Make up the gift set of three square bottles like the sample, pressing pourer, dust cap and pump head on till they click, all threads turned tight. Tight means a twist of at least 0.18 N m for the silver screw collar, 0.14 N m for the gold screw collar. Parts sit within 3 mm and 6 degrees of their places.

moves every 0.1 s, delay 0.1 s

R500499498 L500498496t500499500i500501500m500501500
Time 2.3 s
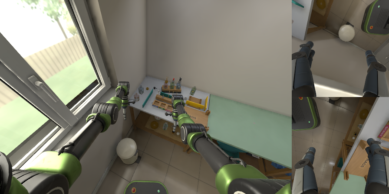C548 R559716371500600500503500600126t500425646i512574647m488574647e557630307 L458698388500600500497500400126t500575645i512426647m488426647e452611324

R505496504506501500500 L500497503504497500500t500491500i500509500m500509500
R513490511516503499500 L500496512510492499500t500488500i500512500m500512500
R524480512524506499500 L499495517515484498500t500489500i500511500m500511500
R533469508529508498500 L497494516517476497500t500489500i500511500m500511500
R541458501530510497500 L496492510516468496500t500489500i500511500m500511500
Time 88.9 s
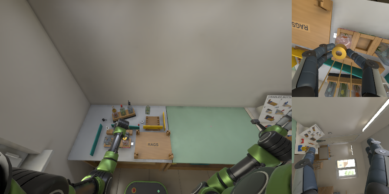C548 R658612317580496559497400498126t500425646i512574647m488574647e563656247 L454733343522598499402522502027t500522645i512479646m488477647e447655259

L500499501501572500500
L500499501501566500500
L500499500501558500500
L500499501501544500500
L499499500501527500500
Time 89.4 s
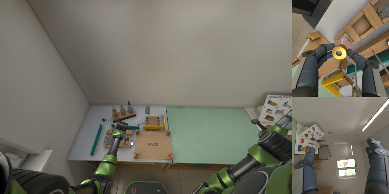C548 R659612317580496559497400498126t500425646i512574647m488574647e563656247 L454733343512598482443522579027t500522645i512479646m488477647e447656256

hold
hold
hold
hold
hold
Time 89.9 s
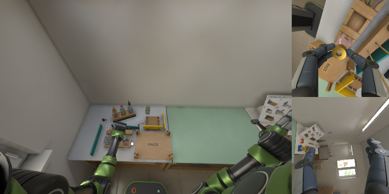C548 R658612317580496559497400498126t500425646i512574647m488574647e563656247 L454733344508598481463521590027t500522645i512479646m488477647e446656255

Lt500492498i500507498m500508498
Lt500501500i500501500m500501500
L500499499t500502500i500498500m500499500
Lt500502500i500497500m500498500
Lt500503500i500496500m500496500
Lt500507500i500492500m500493499
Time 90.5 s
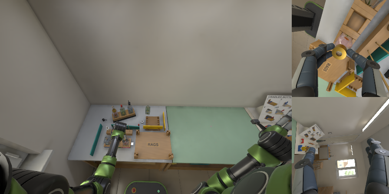C548 R658612317580496559497400498126t500425646i512574647m488574647e563656247 L454733344508598481463521591033t500525645i512477647m488474647e446656255

Li500493500m500495500
Lm500497500
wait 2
Lt500500501
hold
L499499499500492500500
L499500499500478500500
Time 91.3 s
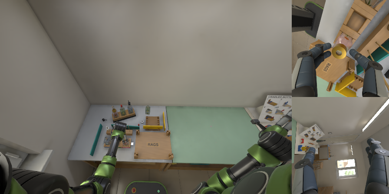C548 R658612317580496559497400498126t500425646i512574647m488574647e563656247 L454733344508598480463521591046t500532646i512469647m488469647e446656255

L498500498500462500500
L498500498500447500500
L497500498500438501500
L498500498501433501500
L498500498501432501500
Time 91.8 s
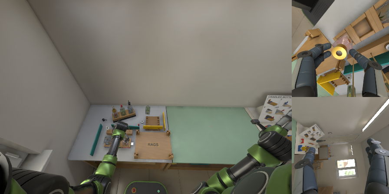C548 R658612317580496559497400498126t500425646i512574647m488574647e563656247 L454733343517598486425522563046t500532646i512469647m488469647e447656256

L498500497500432501500
L498499497500437501500
L499499498500445501500
L499499498500459501500
L499499499500475500500
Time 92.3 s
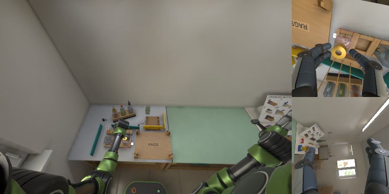C548 R658612317580496559497400498126t500425646i512574647m488574647e563656247 L454733343521598504404521483046t500532646i512469647m488469647e447655260

hold
hold
hold
hold
hold
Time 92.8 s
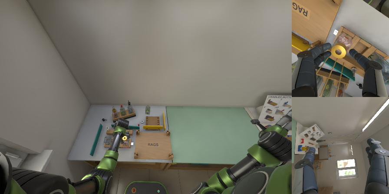C548 R658612317580496559497400498126t500425646i512574647m488574647e563656247 L454733343519598508410521463046t500532646i512469647m488469647e447655261

Lt500494500i500505500m500506500
hold
Lt500494500i500505500m500506500
Lt500494500i500505500m500506500
Lt500494500i500506500m500506500
Lt500497500i500500499m500501500
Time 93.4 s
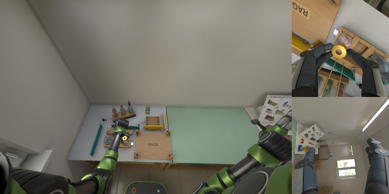C548 R658612317580496559497400498126t500425646i512574647m488574647e563656247 L454733343519598508410521463032t500524646i512475647m488476647e447655261

Lt500493497i500505498m500505498
Lt500487495i500511497m500511496
Lt500483493i500515496m500515495
hold
L500499499500506500500
L500499500500518500500t500484494
L499499501500533500500
L499499501500547500500
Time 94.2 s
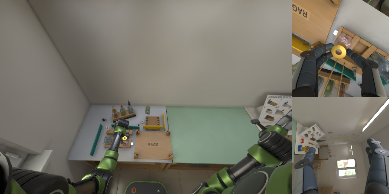C548 R658612317580496559497400498126t500425646i512574647m488574647e563656247 L454733343519598507408521468028t500521645i512475646m488477646e447655261

L499499501500555500500
L500500500500558500500i500516495
L500500500500554500500i500517495m500508498
L500500500501548500500i500519494m500505499
L499500500501536500500i500521493m500501500
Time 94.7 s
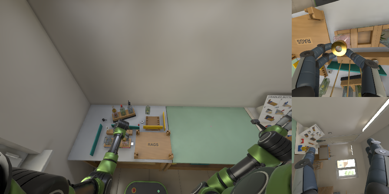C548 R658612317580496559497400498126t500425646i512574647m488574647e563656247 L454733343520598493407521532021t500518644i512474647m488486644e447656258

L499501499501523500500t500490497i500520494m500504499
L498501498500511500500
hold
Lt500491497i500520494m500503499
hold
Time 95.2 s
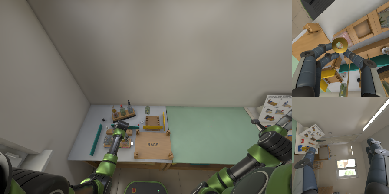C548 R658612317580496559497400498126t500425646i512574647m488574647e562656247 L454732344516598487422521559015t500515643i512475646m488491643e446656257

hold
Lt500495499i500510498m500500501
Lt500500499i500500501m500499500
Lt500501500i500498500m500497500
Lt500503500i500498500m500496500
Lt500504500i500497499m500495500
Lt500510501i500493499m500486502
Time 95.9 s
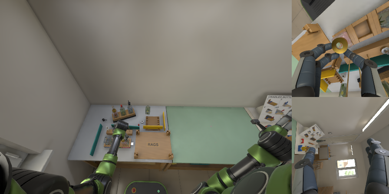C548 R658612317580496559497400498126t500425646i512574647m488574647e563656247 L454732344516598487422521560017t500516643i512474647m488491643e447656257

Lt500514502i500492500m500484503
Lt500513502i500495500m500485503
Lt500506501i500501500m500490502
hold
hold
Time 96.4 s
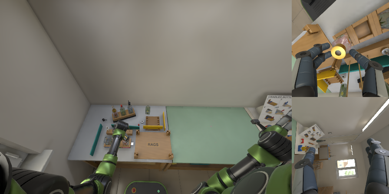C548 R658612317580496559497400498126t500425646i512574647m488574647e563656247 L454733343516598487422521559045t500532645i512466646m488473646e447656257

hold
L499494499
L498484500
L491477504501502501500
L479474512502504502500
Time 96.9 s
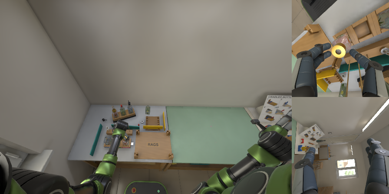C548 R658612317580496559497400498126t500425646i512574647m488574647e563656247 L454731343516598487422521559046t500532645i512468646m488469647e447656256

L465476519503505504500
L454479526504507505500
L446483530505508506500
L442487532505509506500
L440490533506509506500
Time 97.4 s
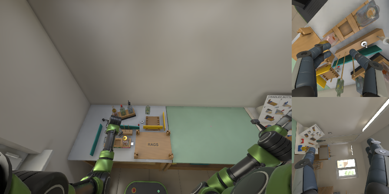C548 R658612317580496559497400498126t500425646i512574647m488574647e563656247 L441723351511599490426515565046t500532645i512469646m488469647e445656259

L440493533506509506500
L442497532506509506500
L446501529506508506500
L455505524505507505500
L467509518504505503500
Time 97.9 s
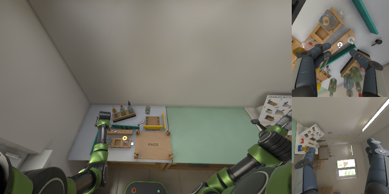C548 R659612317580496559497400498126t500425646i512574647m488574647e563656247 L417721365502600497434504575046t500532645i512469646m488469647e442654268

L479510511503503502500
hold
L495503501501501501500
hold
hold
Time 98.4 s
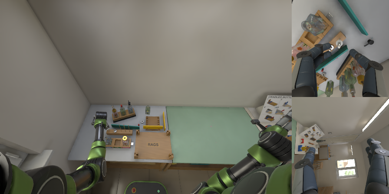C548 R659612317580496559497400498126t500425646i512574647m488574647e563656247 L410724369500600500437500578046t500532645i512469646m488469647e439652272

hold
L502508499t500497500i500503500m500503500
L503517499
L503523499m500502500
L502524499501500500500t500496499i500504499m500504499
L501523499t500490497i500508498m500508498
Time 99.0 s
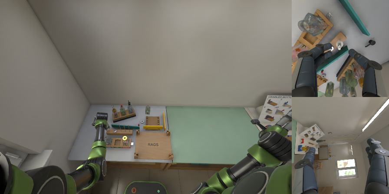C548 R659612317580496559497400498126t500425646i512574647m488574647e563656247 L410728369500600500437500578041t500529645i512471646m488472647e439652273

L501523499t500501500i500500501m500499500
L500522499i500498501m500497501
L500520499t500505502
L500514499
hold
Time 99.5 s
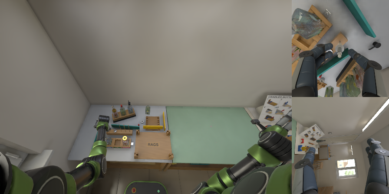C548 R659612317580496559497400498126t500425646i512574647m488574647e563656247 L410737369500600500437500578039t500529645i512473646m488473646e439651276

hold
hold
hold
Lt500496500i500504500m500504500
Lt500495500i500505500m500505500
Lt500495500m500505500
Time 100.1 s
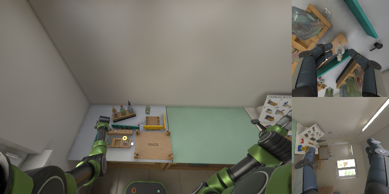C548 R659612317580496559497400498126t500425646i512574647m488574647e563656247 L410739369500600500437500578038t500528645i512473646m488473647e438651277

Lt500495500i500505500m500505500
Lt500495500i500505500m500505500
Lt500495500i500505500m500505500
Lt500495500i500505500m500505500
Lt500495500i500505500m500505500
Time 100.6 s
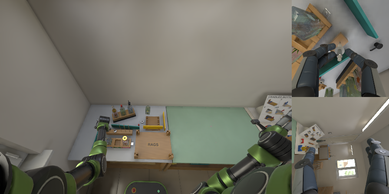C548 R659612317580496559497400498126t500425646i512574647m488574647e563656247 L411739369500600500437500578024t500521645i512480646m488480647e438651276

Lt500500499i500501500m500505500
Lt500497499i500502499m500502499
Lt500494497i500504498m500503498
Lt500493498
L499498499
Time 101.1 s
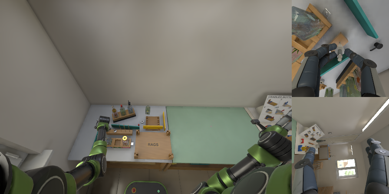C548 R659612317580496559497400498126t500425646i512574647m488574647e563656247 L411739369500600500437500578018t500518645i512483646m488484647e438651276

L499488499m500504499
L500477499t500495499
L500468499
L500463498500499500500
L501457492500495500500
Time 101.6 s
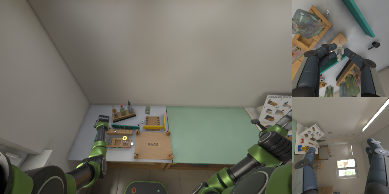C548 R659612317580496559497400498126t500425646i512574647m488574647e563656247 L410735369500600500437500578017t500517645i512483646m488483646e439652274

L502450485499489499500
L503444474499480499500
L505441463499472499500
L506443455499466499500
L506447451499462499500
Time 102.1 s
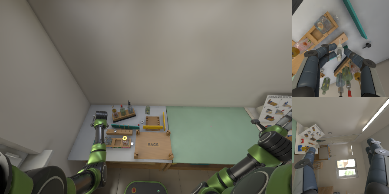C548 R659612317580496559497400498126t500425646i512574647m488574647e563656247 L411717364500600500428500569017t500517645i512483646m488483646e441654266

L506460453499463499500
L505475459499467499500
L504494470499476499500
L502507480499484499500
L501511488
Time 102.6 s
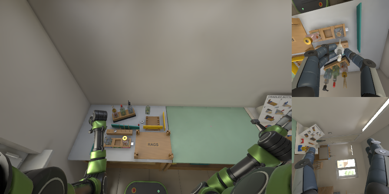C548 R658612317580496559497400498126t500425646i512574647m488574647e563656247 L414700347502600500404502527017t500517645i512483646m488483646e443656257

L500508494
hold
hold
hold
hold
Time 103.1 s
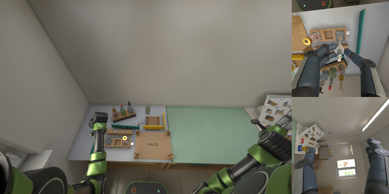C548 R659612317580496559497400498126t500425646i512574647m488574647e563656247 L414703344502600500402502520017t500517645i512483646m488483646e443656256

L501510498499500502500
L502521498499500503500
L502533498
L501538498
L500541498
L500540499
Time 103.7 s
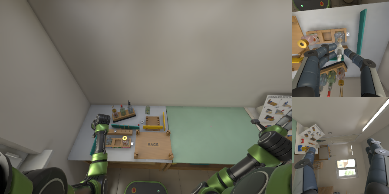C548 R658612317580496559497400498126t500425646i512574647m488574647e563656247 L414711344500600498402500520017t500517645i512483646m488483646e444656255

L499535499
L499529499500500500500
L499523499
L500520499
L500518499
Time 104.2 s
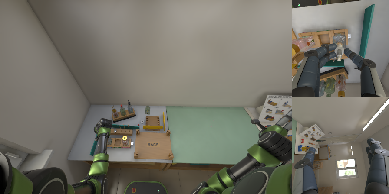C548 R659612317580496559497400498126t500425646i512574647m488574647e563656247 L414725344500600498402500520017t500517645i512483646m488483646e444656256

L500517499
L500512499
hold
hold
hold
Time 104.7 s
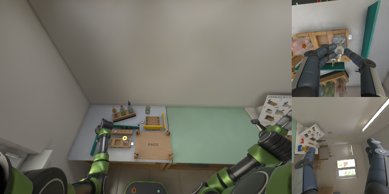C548 R658612317580496559497400498126t500425646i512574647m488574647e563656247 L414731344500600498402500520017t500517645i512483646m488484646e443656258

hold
Lt500498499i500502499m500502499
Lt500501500i500500501m500501500
Lt500501500i500498500m500498500
Lt500502500i500497500m500497500
Lt500504500i500496499m500496500
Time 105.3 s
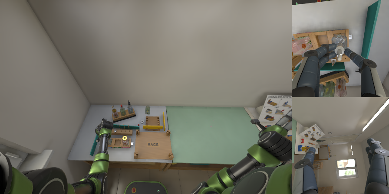C548 R658612317580496559497400498126t500425646i512574647m488574647e563656247 L414731344500600498402500520019t500519645i512482647m488483646e443656258

Lt500509500i500492500m500491500
Lt500516500i500485500m500484500
hold
Li500492500
Lm500497500
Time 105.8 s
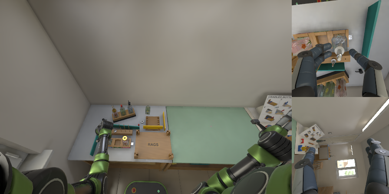C548 R659612317580496559497400498126t500425646i512574647m488574647e563656247 L414731344500600498402500520044t500531646i512470646m488471646e443656258

hold
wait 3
L500492499
L500480499
L501470500
L504465502500502500500
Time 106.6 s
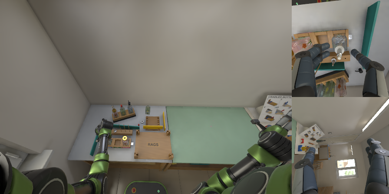C548 R659612317580496559497400498126t500425646i512574647m488574647e563656247 L415729344500600498402500520053t500536645i512466646m488465646e444656257

L513466509500507500500
L527469519500514500500
L540473529500521500500
L550477537500527500500
L556480541500530500500
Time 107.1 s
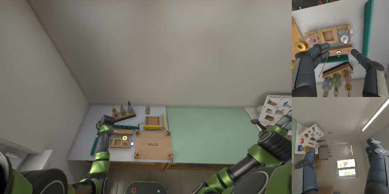C548 R659612317580496559497400498126t500425646i512574647m488574647e563656247 L421717349499600498405500531054t500536645i512466646m488465646e444656258

L558482542501531499500
L559483543501531499500
L559484543501531499500
L559484543501531499500
L560485543501532499500
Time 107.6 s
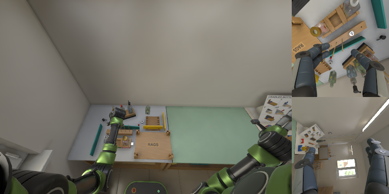C548 R658612317580496559497400498126t500425646i512574647m488574647e563656247 L443710365499600499425500566054t500536645i512466646m488465646e448654268

L560486543501532499500
L559486543501532499500
L559486543500531499500
L559486543500531499500
L557487542501530499500
